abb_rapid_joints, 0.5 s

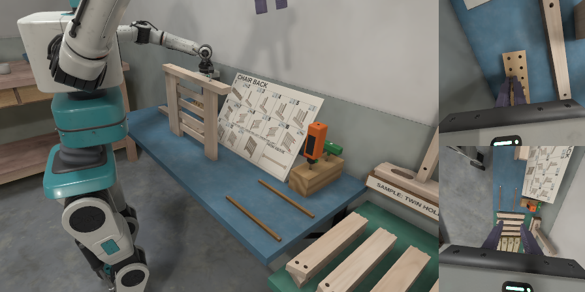R joints 152 41 -118 72 -64 114 -79, 447 -350 540, 17 -14 -98, 96 23 14, 48. L joints 86 46 -103 70 -87 74 -61, 551 352 60, 0 0 -100, -100 -9 0, 8. Torso joints 398. Base. Camera 97 -910 563, 34 81 -49, 92 -38 1
T_ROB_R: MoveAbsJ [152.3,40.7,-117.9,72.2,-64.0,113.8,-78.6], vmax, fine, tool0;
T_ROB_R: g_MoveTo 47.7;
T_ROB_L: MoveAbsJ [85.9,45.8,-103.2,69.6,-86.9,73.9,-61.1], vmax, fine, tool0;
T_ROB_L: g_MoveTo 8.4;
Set_torso [398.0];
Set_base [0.0,0.0,0.0];

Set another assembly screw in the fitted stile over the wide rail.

T_ROB_R: MoveAbsJ [152.4,40.5,-117.9,71.7,-64.0,114.0,-78.8], vmax, fine, tool0;
T_ROB_L: MoveAbsJ [96.1,48.5,-103.5,75.3,-83.7,82.4,-58.9], vmax, fine, tool0;
T_ROB_L: g_MoveTo 0.4;
Set_torso [396.0];
Set_base [0.0,0.1,0.0];
